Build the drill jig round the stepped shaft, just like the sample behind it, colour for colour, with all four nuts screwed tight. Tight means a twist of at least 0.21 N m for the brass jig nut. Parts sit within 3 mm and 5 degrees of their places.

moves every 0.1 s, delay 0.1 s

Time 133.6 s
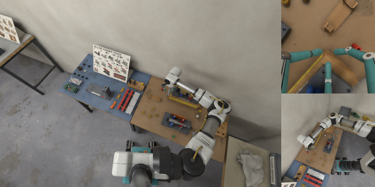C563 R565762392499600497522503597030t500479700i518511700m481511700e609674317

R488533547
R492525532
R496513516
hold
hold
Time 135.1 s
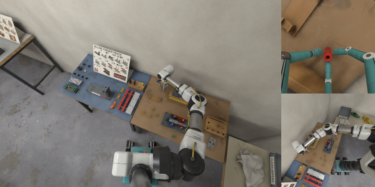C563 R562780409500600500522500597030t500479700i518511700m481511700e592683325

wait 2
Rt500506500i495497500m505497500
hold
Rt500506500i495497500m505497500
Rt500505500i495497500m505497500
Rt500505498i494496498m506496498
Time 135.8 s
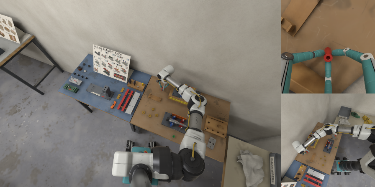C563 R562780409500600500522500597018t500485700i513508700m487508700e592683325

Rt500510496i488493495m512493495
Rt500512495i486491493m514492493
Ri486491494m515492494
Rt500512495i485490493m516491493
Rt500512496i484490493m516490493
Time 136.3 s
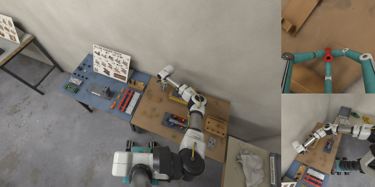C563 R562780409500600500522500597014t500487699i512507699m489507699e592683325

R499494498i483490493
R499488498t500513496m517490493
R499475499i483489492e507487501
R499460499i482489492m518490492e510480502
R499448499t500515495i481488491m519489491e512476502
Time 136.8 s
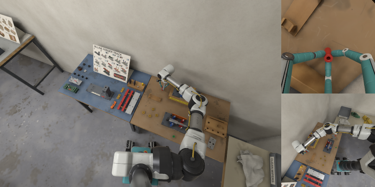C563 R562775409500600500522500597014t500487699i512507699m488507699e595679325

R499441498t500516494i479487490m521488490e512474502
R499440498e511473501
R499440498
R498447498
R499459499
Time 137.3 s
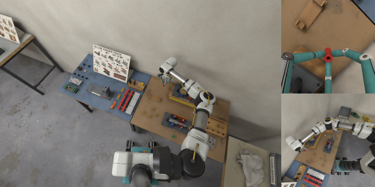C563 R562751409500600501522499597014t500487698i512507699m489507699e600668325

R499474499
R499487499
hold
hold
hold
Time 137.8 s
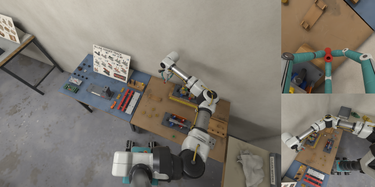C563 R562743409500600500522500597014t500487698i512507699m489507699e601666325

B497501495
B489503481
B478506463
B470508451
B469509449
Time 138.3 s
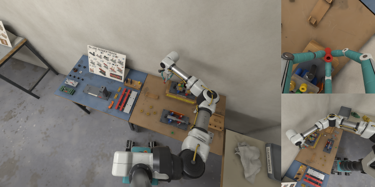C563 R561743408500600500522500597014t500487698i512507699m489507699e600665324

B474507458
B485504475
hold
hold
hold
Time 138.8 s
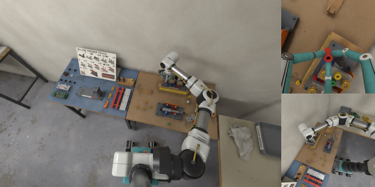C563 R562743409500600500522500597014t500487698i512507699m489507699e601666325

R500497497
hold
hold
hold
hold
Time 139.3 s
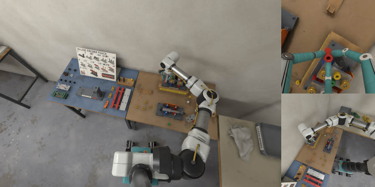C563 R562743409500600500522500597014t500487698i512507699m489507699e601666325

R499498497
R501498491
R504498481
R509498462
R513498445
R518499430e554501457
